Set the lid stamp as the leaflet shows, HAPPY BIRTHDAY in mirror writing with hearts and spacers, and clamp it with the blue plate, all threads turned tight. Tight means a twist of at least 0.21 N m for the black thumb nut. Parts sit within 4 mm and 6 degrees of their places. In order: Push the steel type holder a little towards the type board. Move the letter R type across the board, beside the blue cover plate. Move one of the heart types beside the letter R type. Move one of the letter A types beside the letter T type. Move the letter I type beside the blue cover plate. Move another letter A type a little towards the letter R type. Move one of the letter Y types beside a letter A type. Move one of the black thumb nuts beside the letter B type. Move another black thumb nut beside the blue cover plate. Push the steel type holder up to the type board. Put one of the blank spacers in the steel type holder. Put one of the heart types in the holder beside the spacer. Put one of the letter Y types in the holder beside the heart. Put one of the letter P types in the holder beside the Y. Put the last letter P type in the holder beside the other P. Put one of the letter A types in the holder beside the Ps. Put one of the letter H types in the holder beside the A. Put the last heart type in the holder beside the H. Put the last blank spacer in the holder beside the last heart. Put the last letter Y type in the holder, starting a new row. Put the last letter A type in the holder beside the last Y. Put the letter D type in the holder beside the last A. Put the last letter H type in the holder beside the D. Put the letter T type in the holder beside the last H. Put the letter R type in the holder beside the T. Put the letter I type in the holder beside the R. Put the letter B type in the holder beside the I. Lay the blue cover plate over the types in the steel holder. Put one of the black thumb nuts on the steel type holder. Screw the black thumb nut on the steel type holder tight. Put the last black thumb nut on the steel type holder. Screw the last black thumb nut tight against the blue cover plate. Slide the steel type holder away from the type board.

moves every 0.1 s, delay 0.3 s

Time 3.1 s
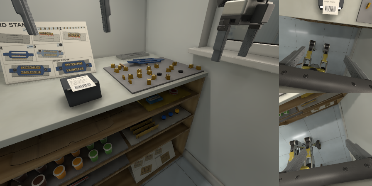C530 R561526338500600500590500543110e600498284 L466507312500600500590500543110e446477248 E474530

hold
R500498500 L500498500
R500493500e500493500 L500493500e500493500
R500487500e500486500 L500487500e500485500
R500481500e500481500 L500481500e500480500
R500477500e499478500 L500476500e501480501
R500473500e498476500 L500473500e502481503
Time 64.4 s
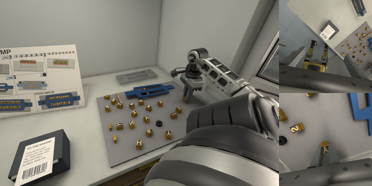C535 R555599373500600500480500598017e585564310 L428505288500600500558500581110e441475221 E445535

R461495488500496500500
R451498485500495500500e496489513
R446500484500495500500e496480517
R445501483500495501500e491479521
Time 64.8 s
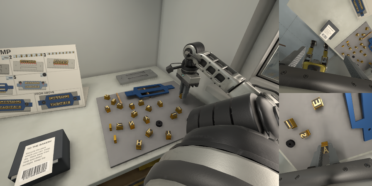C535 R547593371501600500477500597017e584562313 L428505288500600500558500581110e441475221 E445535

R445500483499495501500
R444500483499495501500
R444500483500495501500
R444499483500495501500
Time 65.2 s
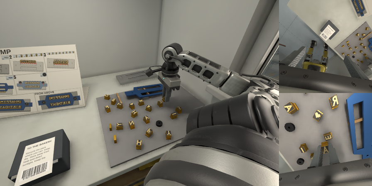C535 R527593365501600501471500596017e581556320 L428505288500600500558500581110e441475221 E445535

R444499483500495501500
R445500484500495501500
R448502484500495501500
R453503486499495501500
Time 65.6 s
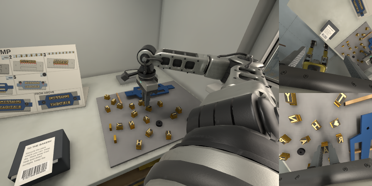C535 R500593356501600500463500593017e571543333 L428505288500600500558500581110e441475221 E445535

R464506490
R477509494500498501500e472483505
R489513497e483488502
R497515500
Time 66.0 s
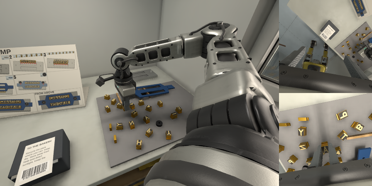C535 R480594350501600500456501590017e551523342 L428505288500600500558500581110e442475221 E445535

R499513501
R500510501e495497500
R500506500e495494499
R500502500e496495499
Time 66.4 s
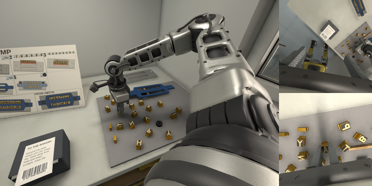C535 R476600349500600500455500590017e543518344 L428505288500600500558500581110e441475221 E445535

hold
R500501500
hold
hold
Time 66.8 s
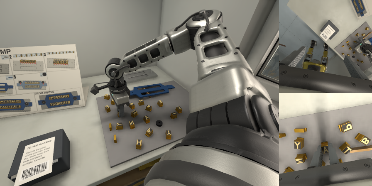C535 R476601349500600500455500590017e541516344 L428504288500600500558500581110e442475222 E445535

R500501500500500500511
hold
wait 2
R500497500
R500493500
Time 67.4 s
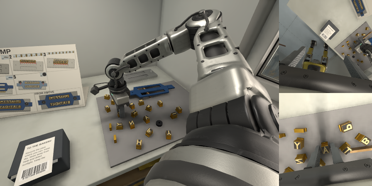C535 R476602349500600500455500590028e541516344 L428505288500600500558500581110e442475221 E445535

R500488500
R500485500
R504485500500497500505
R512490499500492500500
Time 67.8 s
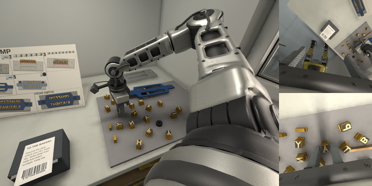C535 R476600349500600500455500590028e541516344 L428505288500600500558500581110e442475221 E445535

R525494499500483500500
R540494499500472500500
R548495498500465500500
R547498497500464500500e548577477
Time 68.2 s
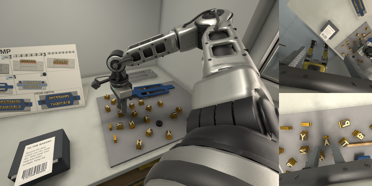C535 R478595349500600500451500587033e546516343 L428505288500600500558500581110e442475222 E445535

R546499497500465499500e538571470
R554500498500462498500e535554462
R560502498501458499500e537537454
R562505499501457499500e535524451
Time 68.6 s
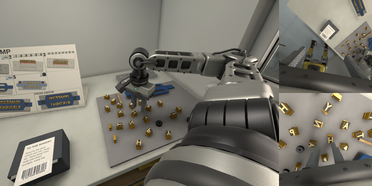C535 R498593348499600500413499550033e567540335 L428505288500600500558500581110e441475221 E445535

R559506499501459499500e529517452
R546505499500468498500e519513463
R530504499500478498500e511507476
R515502500500488499500e506502488
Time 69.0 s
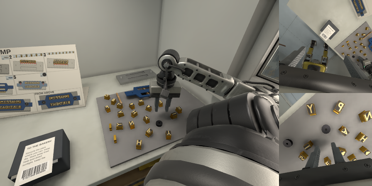C535 R523594347499600500400499491033e583559316 L428505288500600500558500581110e441475221 E445535

R506501500
hold
hold
R500503500
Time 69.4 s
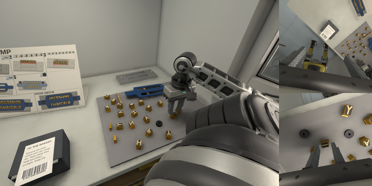C535 R534595346500600500407500464033e588563305 L428505288500600500558500581110e441475221 E445535

R500507500
R501511501500499500500
R501513500
R500510500
R500507500
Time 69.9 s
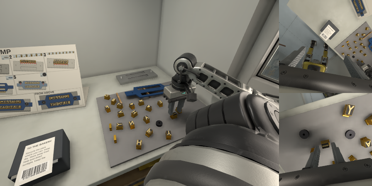C535 R534597346500600500407500464033e589563304 L428505288500600500558500581110e441475221 E445535

hold
R500501500
R500500500500501500480
hold
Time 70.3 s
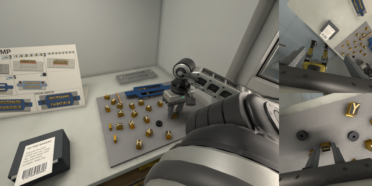C535 R534601346500600500407500463033e589563303 L428505288500600500558500581110e441475221 E445535

hold
hold
R499499500
R499493500
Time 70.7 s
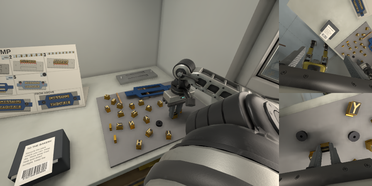C535 R534601346500600500407500464021e589563303 L428505288500600500558500581110e441475221 E445535

R500487500
R499483500
R496482502
R488486507500501500500
R477491512500503500500
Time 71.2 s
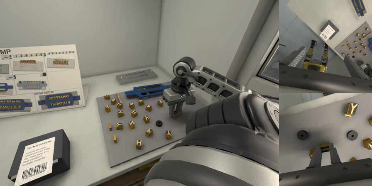C535 R534599346500600500407500464021e589563303 L428505288500600500558500581110e441475221 E445535

R465495518500505500500
R456498523500507500500
R451500526500508500500
R450500526501508501500
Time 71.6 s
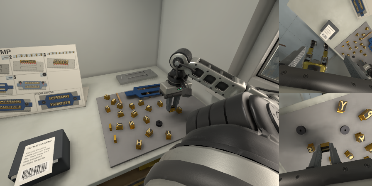C535 R529593349500600500406500466021e586560311 L428505288500600500558500581110e441475221 E445535

R450500526501507501500
R450500525500507501500
R452501525500507501500
R457503522501506501500
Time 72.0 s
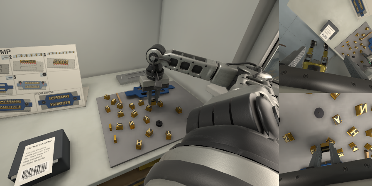C535 R509593359501600500403501476021e574546330 L428505288500600500558500581110e442475221 E445535

R469506516501505501500
R481510510e475485506
R491514505500501501500e484490503
R497515502e490494502
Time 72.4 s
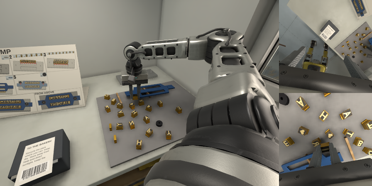C535 R489593370501600500401501486021e554525342 L428505288500600500558500581110e442475221 E445535

R500513500
R500510500
R500506500
R500503500
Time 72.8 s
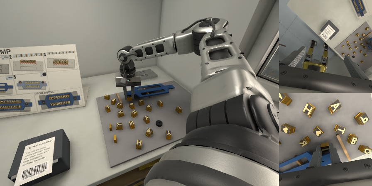C535 R484598373500600500401500488021e546521344 L428505288500600500558500581110e442475221 E445535

hold
hold
hold
R500501500500500500512
